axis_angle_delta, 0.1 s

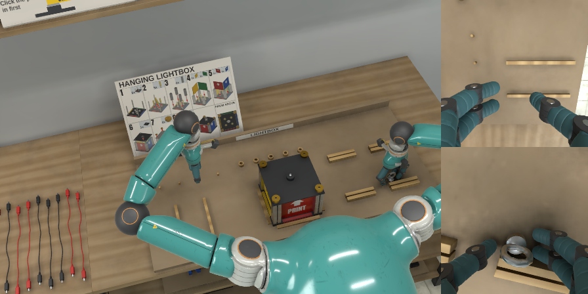R 381 -335 32, 0 -1 -100, 35 -94 1, 41, tips 0 -29 146, 12 29 147, -12 28 147. L 457 304 205, 0 0 -100, -100 5 0, 34, tips 0 26 146, 12 -25 147, -12 -25 146. Base. Camera -558 350 1549, 63 -8 -77, -22 -97 -8

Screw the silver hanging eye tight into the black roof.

right position: 0.0 0.0 -0.1; rotation: -0.57 -0.30 -0.76 0.1; gripper: 3.5; thumb: 0.0 0.5 0.0; index: 0.0 -0.6 0.0; middle: 0.0 -0.6 0.0
left position: 0.0 0.0 0.0; gripper: 3.4; thumb: 0.0 0.0 0.0; index: 0.0 0.0 0.0; middle: 0.0 0.0 0.0
base: 0.0 0.0 0.0
